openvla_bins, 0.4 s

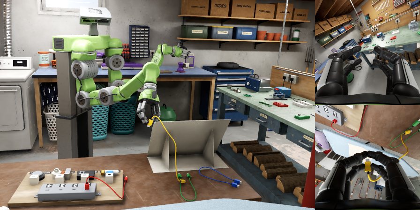R -44 77 1300, -5 96 -29, 84 20 51, 0, tips 18 -5 142, 18 5 143, -18 14 146, -18 -13 145. L 228 -413 2263, 75 -4 66, 52 66 -54, 29, tips 18 23 147, 18 -23 146, -18 -23 146, -18 23 146. Base. Camera 726, 4 -96 -26

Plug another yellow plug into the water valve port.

57 150 130 149 189 113 9 128 114 135 128 147 139 128 147 138 128 109 139 128 128 128 128 128 128 59 128 128 128 128 128 128 128 128 128 128 128 128 128 128 128
